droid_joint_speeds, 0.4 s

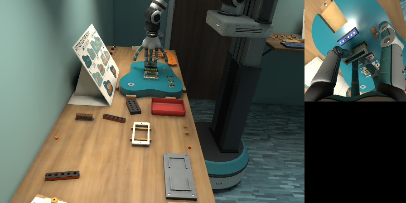R joints -23 44 104 -6 35 -58, 529 186 94, -4 -8 -100, 8 99 -8, 17, tips 0 -18 146, 89 -29 145, 10 13 146, -10 12 147, -89 -29 145. Torso joints 830. Base. Camera 682 1533 600, -12 -87 -49, -99 9 7

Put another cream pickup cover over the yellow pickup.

[-0.08, 0.12, -0.16, -0.15, 0.19, 0.21, 0.99, 0.000, 0.000, 0.000, 0.000, 0.000, 0.000, 0.000, 0.000, 0.000, 0.000, 0.000, 0.000, 0.000, 0.000, 0.000, 0.000, 0.000, 0.000, 0.000]
